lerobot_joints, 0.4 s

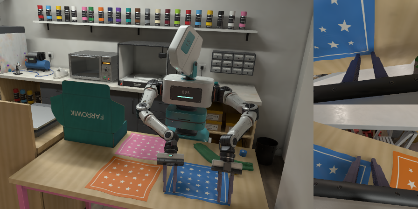R joints 76 -1 -89 49 -142 47 57, 745 46 19, 75 17 -65, 22 -98 0, 32. L joints 89 31 -103 56 -103 50 -143, 743 288 18, 55 4 -83, -6 100 0, 32. Torso joints 317. Base. Camera 1704 224 747, -92 -24 -32, -27 96 4
{"right_j1.pos": 76.4, "right_j2.pos": -1.0, "right_j3.pos": -88.7, "right_j4.pos": 49.5, "right_j5.pos": -141.6, "right_j6.pos": 47.2, "right_j7.pos": 57.1, "right_grip.pos": 25, "left_j1.pos": 89.1, "left_j2.pos": 31.0, "left_j3.pos": -103.2, "left_j4.pos": 56.5, "left_j5.pos": -103.4, "left_j6.pos": 49.7, "left_j7.pos": -142.6, "left_grip.pos": 25, "t1.pos": 317.2, "forward.pos": 0.0, "left.pos": 0.0, "turn_left.pos": 0.0}

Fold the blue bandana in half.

{"right_j1.pos": 76.3, "right_j2.pos": -1.2, "right_j3.pos": -88.7, "right_j4.pos": 48.8, "right_j5.pos": -141.2, "right_j6.pos": 47.0, "right_j7.pos": 56.6, "right_grip.pos": 25, "left_j1.pos": 88.4, "left_j2.pos": 30.7, "left_j3.pos": -103.3, "left_j4.pos": 55.7, "left_j5.pos": -103.4, "left_j6.pos": 49.1, "left_j7.pos": -142.8, "left_grip.pos": 20, "t1.pos": 317.0, "forward.pos": 0.0, "left.pos": 0.0, "turn_left.pos": 0.0}
